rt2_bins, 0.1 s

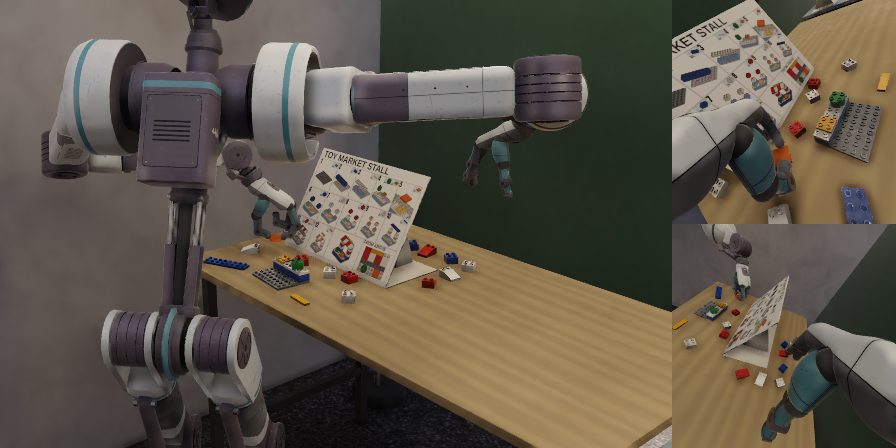R 424 -593 272, -10 8 -99, 78 63 -3, 119, tips 21 -14 152, 30 130 154, 6 130 155. L 553 -37 57, -12 2 -99, -13 99 3, 13, tips 24 -34 134, 26 -80 136, 9 -55 81. Base. Camera -1552 -538 826, 94 15 -32, 16 -99 0

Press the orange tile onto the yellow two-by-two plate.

0 128 128 128 128 128 128 0 128 128 128 128 128 128 128 128 128 119 124 130 128 128 142 255 128 128 128 128 128 128 128 128 128 128 128 128
